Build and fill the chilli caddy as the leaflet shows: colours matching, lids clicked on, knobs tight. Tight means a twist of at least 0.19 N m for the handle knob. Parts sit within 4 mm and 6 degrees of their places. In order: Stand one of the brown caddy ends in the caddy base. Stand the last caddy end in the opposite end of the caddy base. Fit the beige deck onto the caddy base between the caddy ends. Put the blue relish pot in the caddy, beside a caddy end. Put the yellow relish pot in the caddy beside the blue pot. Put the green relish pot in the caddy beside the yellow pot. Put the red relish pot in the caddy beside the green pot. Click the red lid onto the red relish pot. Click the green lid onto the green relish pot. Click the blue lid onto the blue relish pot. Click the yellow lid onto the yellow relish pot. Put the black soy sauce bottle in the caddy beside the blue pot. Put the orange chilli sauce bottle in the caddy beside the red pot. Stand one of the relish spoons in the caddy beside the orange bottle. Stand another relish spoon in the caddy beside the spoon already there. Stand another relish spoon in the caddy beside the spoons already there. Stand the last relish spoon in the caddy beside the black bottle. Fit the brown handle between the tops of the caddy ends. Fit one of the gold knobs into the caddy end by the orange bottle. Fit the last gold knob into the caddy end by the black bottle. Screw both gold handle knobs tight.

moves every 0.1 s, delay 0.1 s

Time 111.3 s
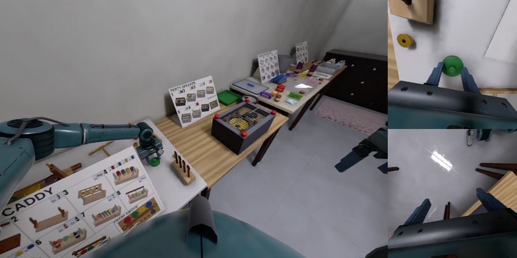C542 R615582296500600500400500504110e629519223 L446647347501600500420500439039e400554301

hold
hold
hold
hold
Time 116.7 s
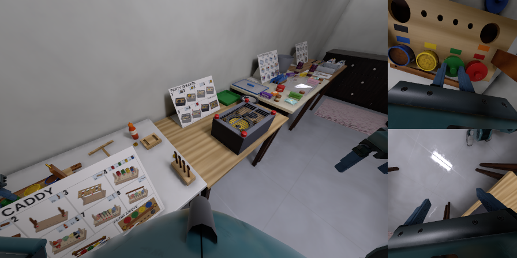C542 R615582296500600500400500504110e629519223 L327628292500600500431500427034e362541234

hold
hold
hold
L501490498
L502478494500500499510
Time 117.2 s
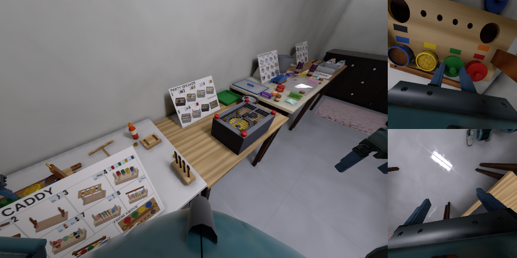C542 R615582296500600500400500504110e629519222 L327627291500600499431500427034e363542233

L507466485500499499500
L511460473
L514464461500498500500
L517475452500497500500e516505445
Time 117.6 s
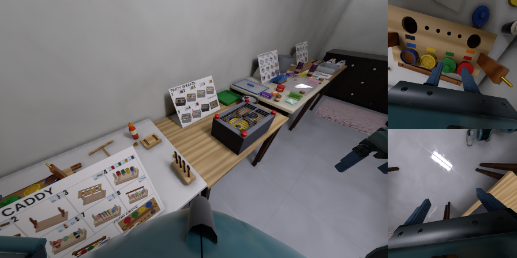C542 R615582296500600500400500504110e629519223 L331612281501600500432500426044e365543216

L519491447499496500500e520506447
L519505447499496500500e523504451
L520521452500496500500e524503457
L520535459500497499500e521504467
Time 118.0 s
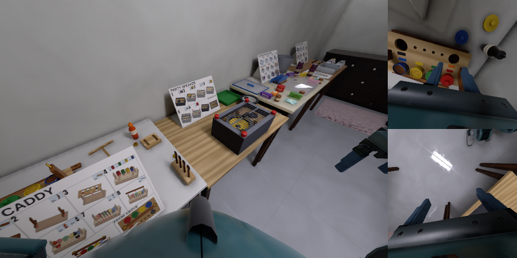C542 R615582296500600500400500504110e629519223 L339613260500600500437500422044e374545195

L517544469499497499500e514508481
L514547479e509512490
L510540489500499500500
L505529495
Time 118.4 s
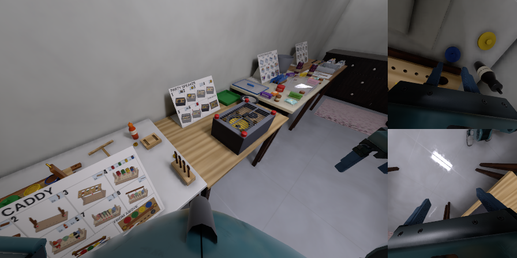C542 R615582296500600500400500504110e629519223 L345631250500600499439500421044e379549189

L501515499
L500505500
hold
hold
hold
